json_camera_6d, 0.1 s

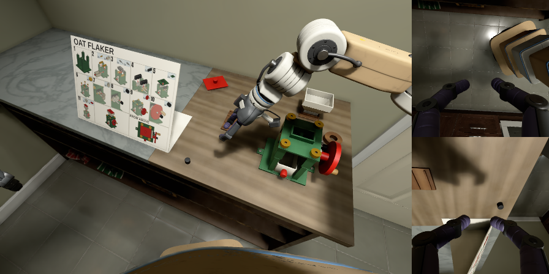R 57 -20 562, -46 45 77, -35 70 -62, 27, tips 0 -23 146, 0 21 146. L -363 79 335, 0 59 81, 95 24 -18, 30, tips 0 24 146, 0 -23 146. Base. Camera 572, 0 -60 -80
{"right": {"position": [0.057, -0.020, 0.562], "rotation": [0.818, 0.551, 0.162, -0.351, 0.703, -0.619], "gripper": 0.027, "thumb": [0.000, -0.023, 0.146], "index": [0.000, 0.021, 0.146]}, "left": {"position": [-0.363, 0.079, 0.335], "rotation": [0.297, -0.769, 0.565, 0.955, 0.239, -0.177], "gripper": 0.030, "thumb": [0.000, 0.024, 0.146], "index": [0.000, -0.023, 0.146]}, "base": [0.000, 0.000, 0.000]}

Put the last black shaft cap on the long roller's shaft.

{"right": {"position": [0.002, 0.009, 0.566], "rotation": [0.888, 0.441, 0.129, -0.287, 0.753, -0.592], "gripper": 0.028, "thumb": [0.000, -0.022, 0.146], "index": [0.000, 0.022, 0.146]}, "left": {"position": [-0.363, 0.079, 0.336], "rotation": [0.297, -0.770, 0.565, 0.955, 0.238, -0.178], "gripper": 0.030, "thumb": [0.000, 0.024, 0.146], "index": [0.000, -0.023, 0.146]}, "base": [0.000, 0.000, 0.000]}
